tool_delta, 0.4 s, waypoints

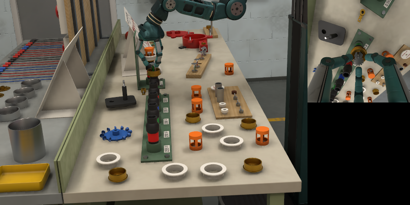R -35 499 1771, 0 100 0, 100 0 -4, 36, tips 0 -26 152, 23 13 152, -22 13 152. Base. Camera 668, -2 35 94, 100 7 0

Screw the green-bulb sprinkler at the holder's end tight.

R501499501500500500500t500500500i499500500m499501500 B500500500
